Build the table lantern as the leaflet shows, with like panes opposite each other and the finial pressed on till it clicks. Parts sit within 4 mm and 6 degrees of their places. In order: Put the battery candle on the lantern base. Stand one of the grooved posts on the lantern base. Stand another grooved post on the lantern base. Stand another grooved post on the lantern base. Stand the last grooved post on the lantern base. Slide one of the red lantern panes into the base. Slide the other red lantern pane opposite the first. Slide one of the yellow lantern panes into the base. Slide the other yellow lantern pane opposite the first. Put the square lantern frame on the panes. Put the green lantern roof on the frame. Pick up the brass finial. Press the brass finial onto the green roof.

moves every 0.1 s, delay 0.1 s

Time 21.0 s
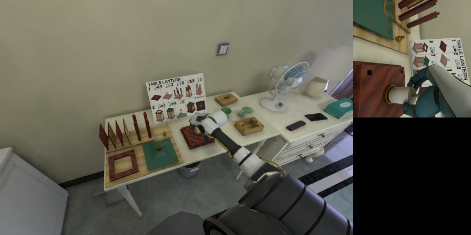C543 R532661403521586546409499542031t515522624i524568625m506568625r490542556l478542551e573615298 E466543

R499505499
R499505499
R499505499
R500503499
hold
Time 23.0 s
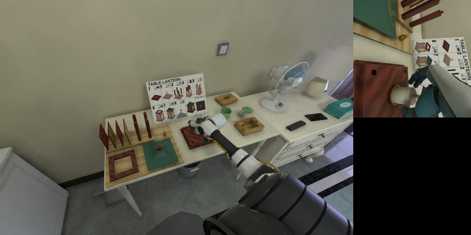C543 R532665403521586546409499542050t515514624i524579625m506580625r490540564l479539559e572617298 E466543

R498468499
R497458499
R488455498500497500500
R475456496500493500500
R462462494501489500500
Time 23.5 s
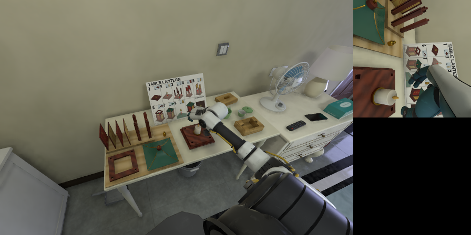C543 R529647402520586547408499540050t515514624i524579625m506580625r490540566l479539559e577611301 E466543

R454467493501488500500
R450473493501487500500
R447477493501487499500
R447481492501487499500
R447484492501487500500
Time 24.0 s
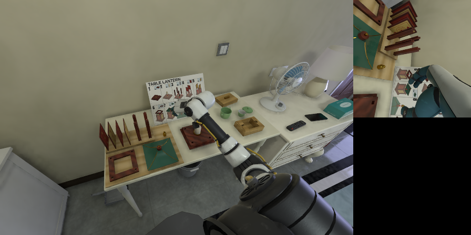C543 R505633399510585552402499519050t515514624i524579625m506580625r490540566l479539559e563616306 E466543

R446486492501487500500
R446488492501487500500
R446489492501487500500
R445491491501487500500
R445493491501487500500
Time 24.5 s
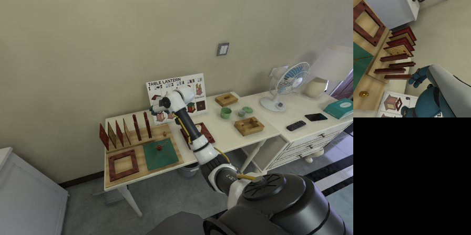C543 R477627396497584554400500496050t515514624i524579625m506580625r490540566l479539559e535620309 E466543

R446496491501487500500
R447500492501487500500
R448504492501487500500
R456511493501489500500
R468520494501492500500
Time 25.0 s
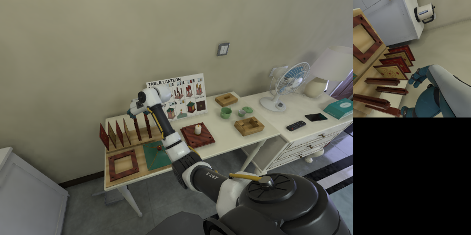C543 R449628392485583553404500473050t515514624i524579625m506580625r490540566l479539559e511615309 E466543

R482527496501495501500
R493531497
R499528498
R500523498
R500514498
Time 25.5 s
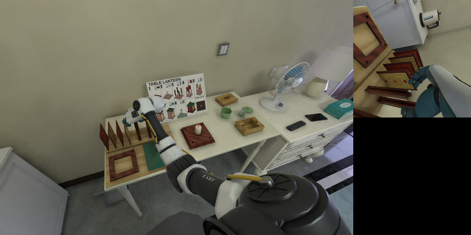C543 R443642391482583553406500467050t515514624i524579625m506580625r490540566l479539559e506615306 E466543

R500506498
hold
hold
R500497498t500505500i500495500m500495500
hold
R500497498t500505500i500495500m500495500
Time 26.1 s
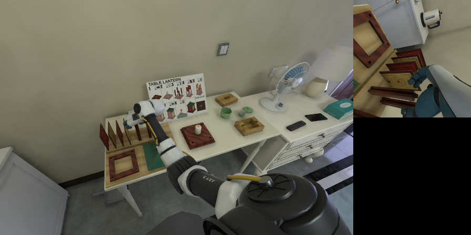C543 R443645391481583553406500467045t515516624i524577625m506577625r490540566l479539559e507616306 E466543

Rt500504500i500496500m500495500
Rt500504500i500496500m500495500
Ri500496500m500495500
Rt500504500i500496500m500495500
Rt500504500i500496500m500495500
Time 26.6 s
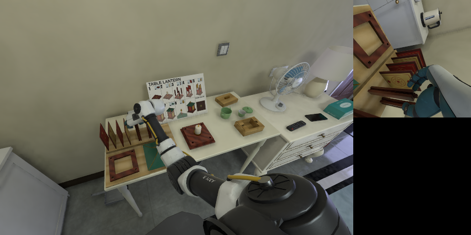C543 R443645391481583553406500467032t515522624i524570625m506569625r490540566l479539559e507616305 E466543

Rt500504500i500496500m500495500
Rt500504500i500496500m500495500
Rt500504500i500496500m500495500
Rt500504500i500496500m500495500
Rt500504500i500496500m500495500
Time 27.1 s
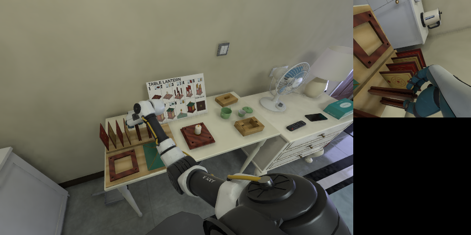C543 R443645391481583553406500467019t515528624i524564625m506561626r490540566l479539559e507616305 E466543

Rt500504500i500496500m500494500
Rt500499500i500496500m500500499
Ri500495500
Rt500504499i499500500m500497499
Rt501511497i499499499m500494498r500500499l500500499
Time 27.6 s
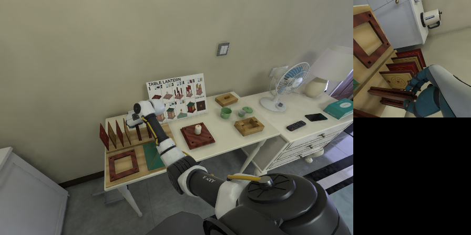C543 R443645391481583553406500467017t515527625i524558626m506560625r490540566l479539559e507616305 E466543

Rt501516496i499497498m500492498r500500497l501500497
Ri499495498l502498499
Rt500512497
Rm499492497l501499500
Rm499493497l501499500
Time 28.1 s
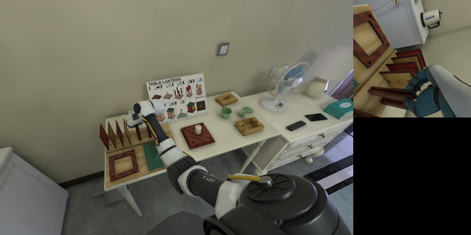C543 R443645391481583553406500467014t515531624i523560625m507558626r490540563l480537558e507616305 E466543

hold
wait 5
R500490498
R500480498
R500469498500501500500
R503464495500504499500
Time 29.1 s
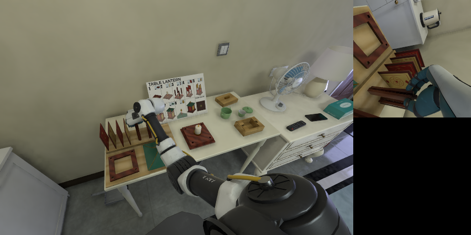C543 R443642391481583553406500467014t515530624i523560625m506558626r490540563l480536558e506616306 E466543

R513466486500509499500
R524472477500513500500
R534478472500517500500
R540482472500519500500
R544487474500520500500
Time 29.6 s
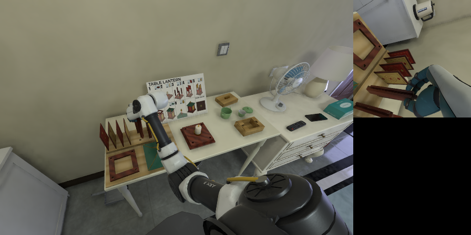C543 R452627383491583555401500484014t515530624i523560625m506558626r490540563l480536558e508621299 E466543

R546489476500520500500
R548490480500520499500
R549491483500520499500
R551493487500520499500
R551495490500520499500
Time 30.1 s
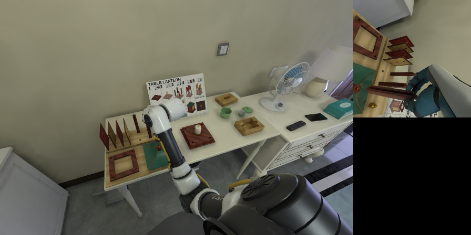C543 R476622373510583555402499519014t515530624i523560625m506558626r490540563l480536558e519630288 E466543

R552495495500520499500
R552496499500520500500
R551497503500520500500
R551498507500520499500
R550499511500520499500
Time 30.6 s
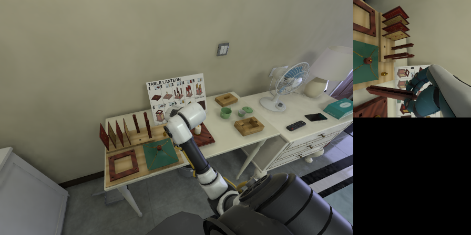C543 R504620371528583548414499551014t515530624i523560625m506558626r490540563l480536558e544631288 E466543

R549500514500520500500
R548502518500520500500
R546502521500520500500
R545504525500520499500
R543506528500520499500
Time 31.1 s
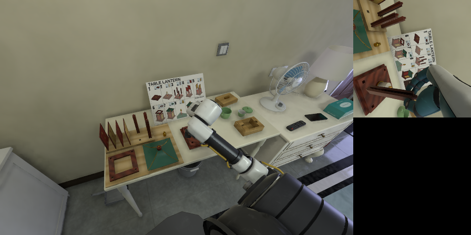C543 R529621379543583535437500578014t515530624i523560625m506558626r490540563l480536558e577614296 E466543

R539509530500519500500
R535513530501517500500
R526520524501512500500
R515525516500508499500
R506525507500504499500
